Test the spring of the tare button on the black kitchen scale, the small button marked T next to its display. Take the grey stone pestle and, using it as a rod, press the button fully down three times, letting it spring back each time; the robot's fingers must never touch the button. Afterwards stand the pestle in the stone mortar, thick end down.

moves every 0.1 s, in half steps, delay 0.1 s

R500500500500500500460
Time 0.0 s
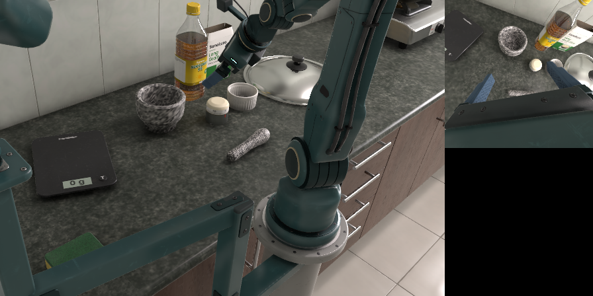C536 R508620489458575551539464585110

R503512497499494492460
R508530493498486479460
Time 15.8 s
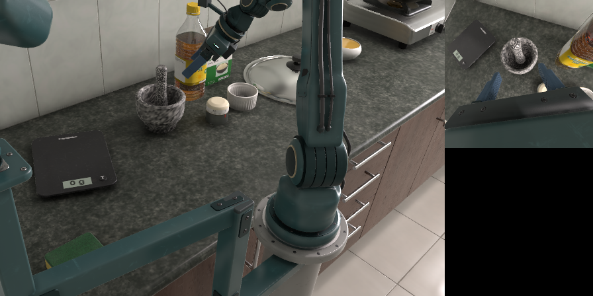C536 R491635513440579512519499598078

hold
hold
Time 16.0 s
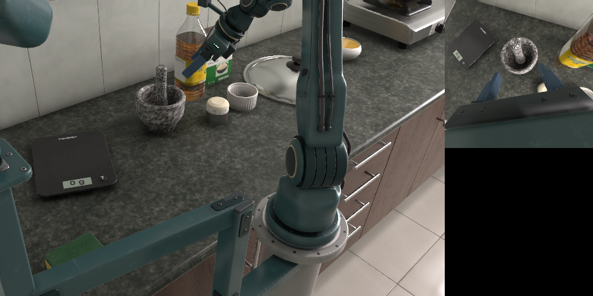C536 R491635513440579512519499598078

hold
hold
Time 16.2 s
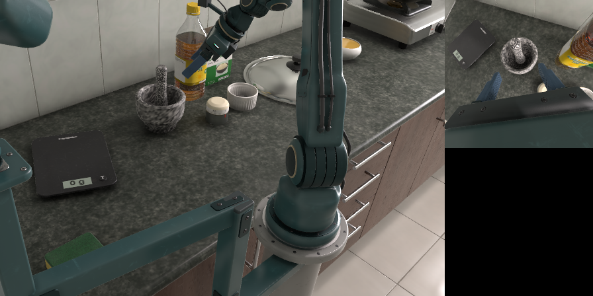C536 R491635513440579512519499598078

hold
hold
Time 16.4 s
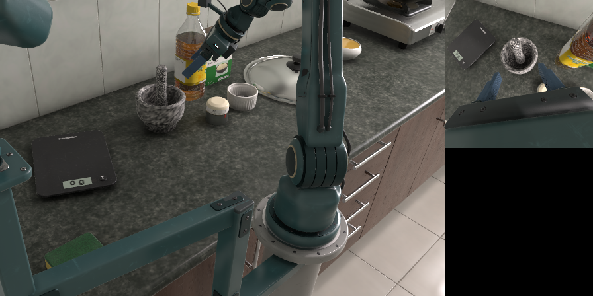C536 R491635513440579512519499598078

done
